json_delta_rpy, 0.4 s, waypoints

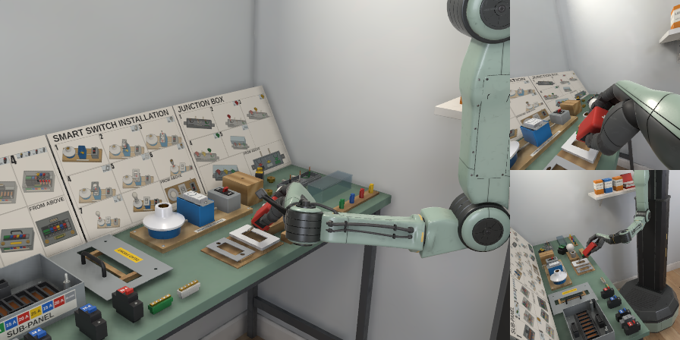R 467 -185 929, 60 -54 -60, -42 -84 34, 35, tips 14 26 148, 31 78 149, 9 82 147, -13 51 68. Base. Camera 292 1089 1518, 16 -92 -35, -98 -17 2

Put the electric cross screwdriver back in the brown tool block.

{"arm": {"position": {"x": 7.1, "y": -6.9, "z": -8.4}, "rotation": {"roll": 0.1, "pitch": 0.2, "yaw": -0.1}, "grip": 0.17, "thumb": {"thumb_x": 10.3, "thumb_y": 45.7, "thumb_z": -16.6}, "index": {"index_x": -3.7, "index_y": -18.2, "index_z": -6.7}, "middle": {"middle_x": -1.3, "middle_y": -19.3, "middle_z": -6.4}, "ring": {"ring_x": 0.0, "ring_y": -0.8, "ring_z": 0.5}}}
